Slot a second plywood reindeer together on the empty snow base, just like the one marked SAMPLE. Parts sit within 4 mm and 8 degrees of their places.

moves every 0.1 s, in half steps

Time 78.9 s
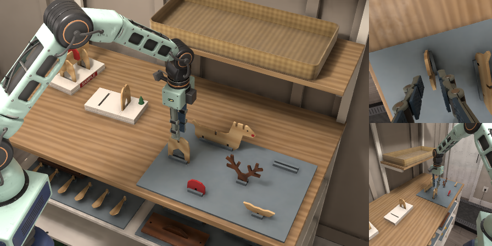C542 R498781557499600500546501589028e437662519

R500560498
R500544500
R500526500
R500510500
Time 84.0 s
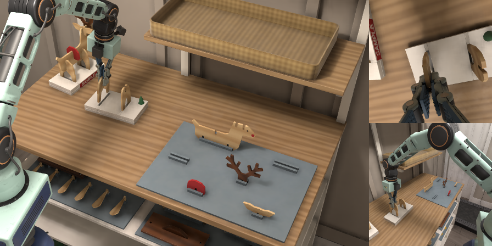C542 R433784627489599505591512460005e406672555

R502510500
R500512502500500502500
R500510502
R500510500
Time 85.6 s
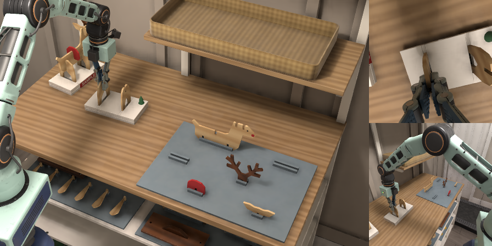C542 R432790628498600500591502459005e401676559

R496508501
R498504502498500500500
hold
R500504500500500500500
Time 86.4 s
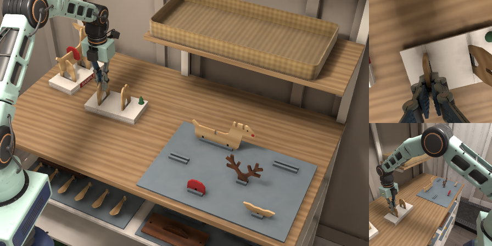C542 R432791628499600499591501460009e400677560

hold
hold
hold
hold
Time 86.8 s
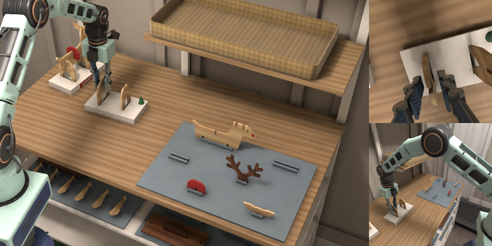C542 R432791628499600499591501460028e400677560

hold
hold
R500486500e492494499
R500470500
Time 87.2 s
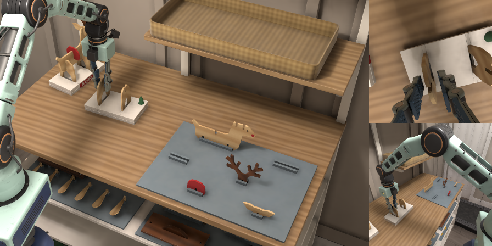C542 R432789628499600499591501459028e400676560

R498454500
R500446498
R505450483500504500500
R509462461500512500500
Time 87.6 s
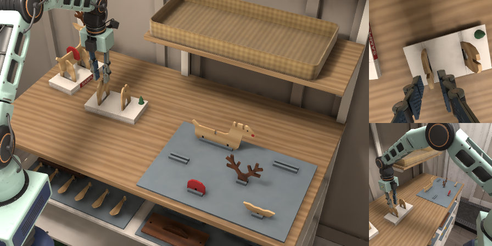C542 R432779626499600499590501457028e398671556

R522458431500522502500
R536452413500530502500
R556454402502540502500
R572464401502546502500
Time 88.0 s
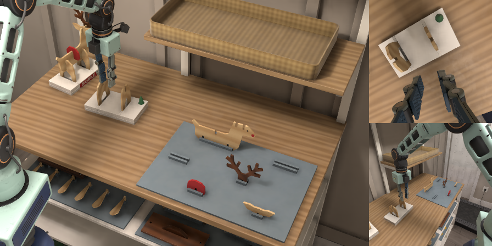C542 R441769607498600502577503436028e399658543

R586484405500550502500
R589502412500552502500
R587512412502554502500
R583512411502554502500
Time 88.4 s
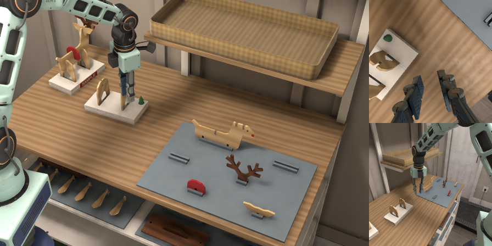C542 R460769587497600504546505411028e404653535

R587514420502554500500
R599516434502554500500
R610518452502552500500
R620522466502552500500
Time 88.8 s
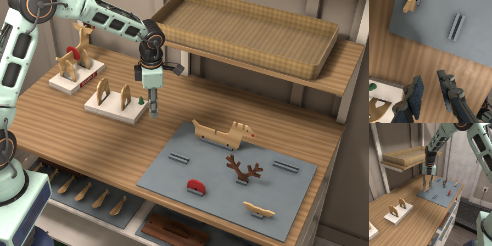C542 R482773574499600507507507400028e413656534

R625528481502552498500
R625532494502550498500
R625536504502546498500
R622538511503540496500
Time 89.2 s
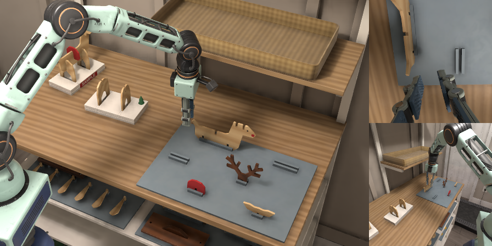C542 R509780572501600508471508405028e430671540

R609542517503532496500
R590542520503526496500
R558536516503516496500
R530526511503508496500
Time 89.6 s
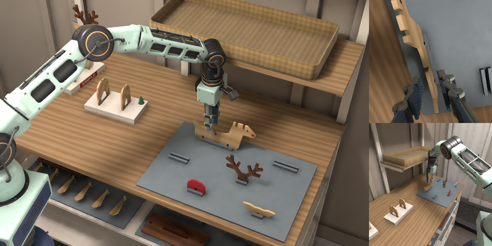C542 R526788575503600508455508411028e444689542

R511512506
R504504503
hold
hold
R498500502500500500500
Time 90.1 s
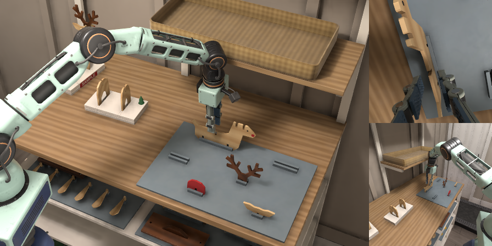C542 R527789576505600509455510411028e445691542

hold
R500504500
R498512498
R498526498
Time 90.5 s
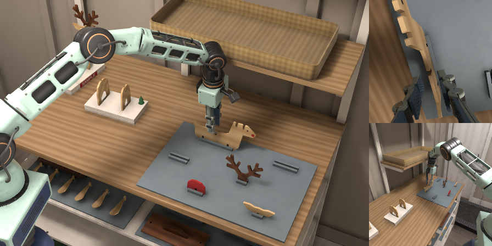C542 R526790575504600508455509411028e445691542

R500542500500500502500
R502544502
R502534502500500502500e505528509
R502516502e501518508
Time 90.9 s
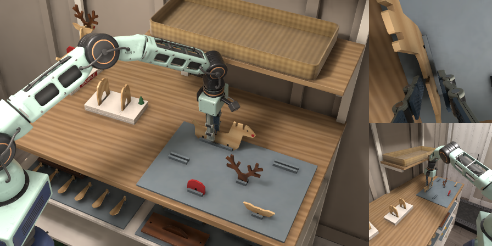C542 R527799576503600508455509411028e447697543

Re500506502
hold
hold
R500500500500500500472
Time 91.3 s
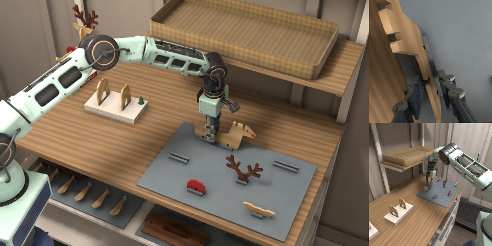C542 R527799576503600508455509411028e447698543

hold
hold
hold
R500500500
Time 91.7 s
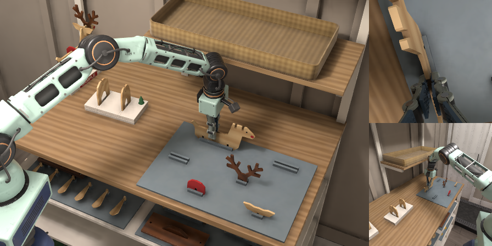C542 R527799576503600508455509411006e447698543

hold
R500496500
R500490500
R500482498
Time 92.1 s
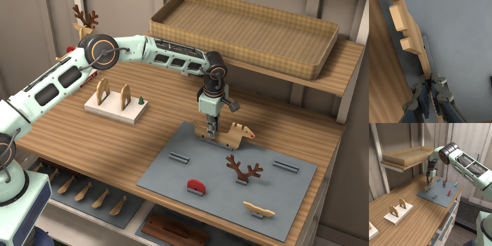C542 R527798576503600508455508411005e447697543

R498478498
R498480498
R500484500
R500490500
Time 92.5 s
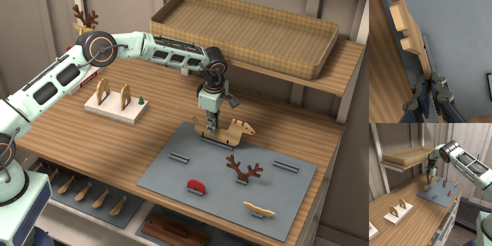C542 R526794575503600508455509411005e446695543

R500496500
hold
hold
R494490499
R484476501498500500500
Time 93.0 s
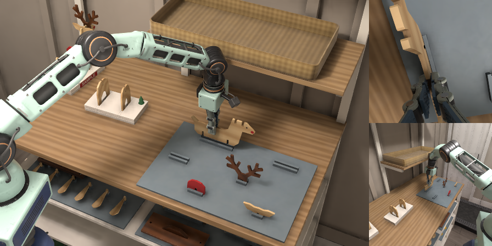C542 R526794575503600508455509411005e445694543

R465456504
R444440504498498502500
R423428509498498502500
R408424516
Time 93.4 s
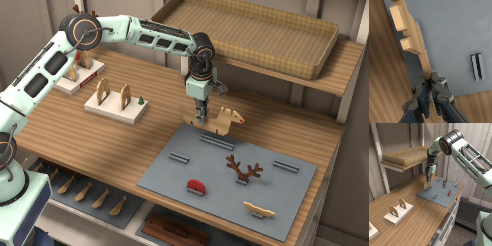C542 R517783576503600508455508411005e435680544

R400432523495498503500
R394438528
R391452534493498503500
R388460539
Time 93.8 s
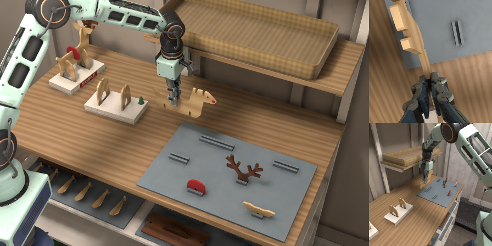C542 R492768583502600506456506410005e416665544

R389468543495498503500
R390468548495498503500
R393468554495498503500
R394470563495498503500
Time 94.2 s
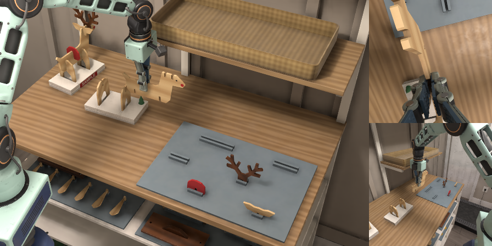C542 R469761593501600502457503410005e401659543

R400478572e448502517
R407490581498498502500
R417512589498498502500
R431530589498498502500
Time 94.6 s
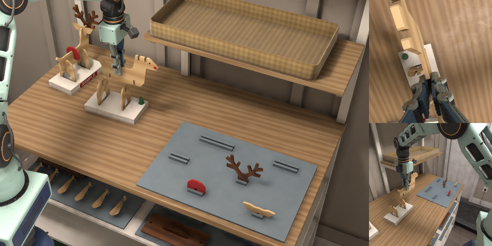C542 R449759611501600500458500409005e392662549

R445544580
R463550562500498502500
R479544539
R493532519
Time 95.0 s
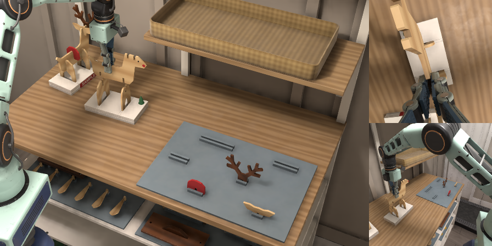C542 R440768624499600498460498409005e391672558

R499514506
hold
R500500500
hold
hold
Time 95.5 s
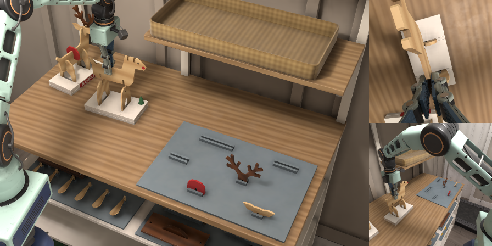C542 R440771625499600499460499409005e391673559

R500504498502500498500
R501508496
R501508496502500500500
R500510500
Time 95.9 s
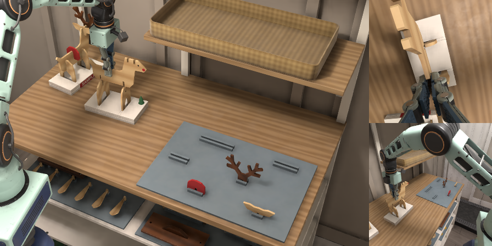C542 R440772625500600500459500409005e390672558

R500510500
R500510500
R500510500
R500510500
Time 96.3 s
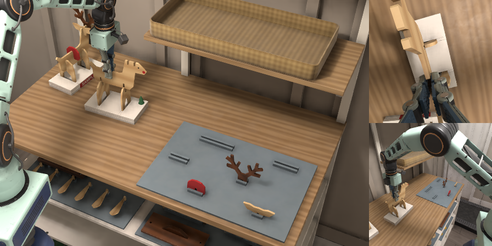C542 R440775625499600500460500409005e391673559

R500510500
R500510500
R502510500
R500510500
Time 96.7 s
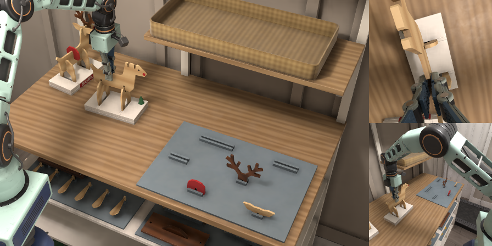C542 R440777625500600500460500409005e391674559

R500510500
R500508498
R500506498
R500506500
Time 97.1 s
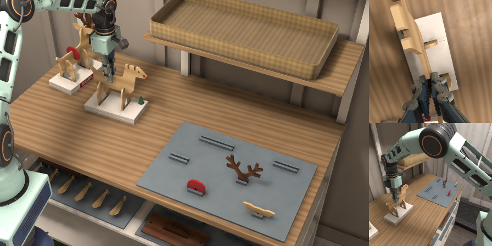C542 R440779625500600500460500409005e391674560

R500508500
R500510500
R500510500
R500510500
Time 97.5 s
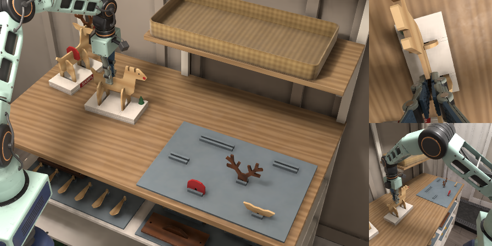C542 R440781625500600500460500409005e391675560

R500508500
R500508500
R500508500
R500508500
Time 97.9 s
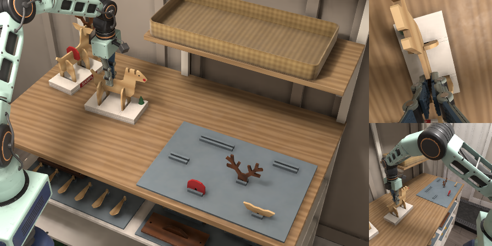C542 R440783625499600500460500409005e391676561

R500508500
R500508500
R500506500
hold
hold
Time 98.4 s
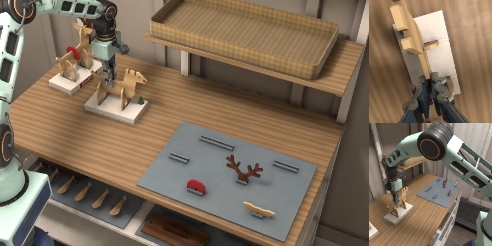C542 R440784625500600500460500409005e392676561

R500502500500500500522
hold
hold
hold
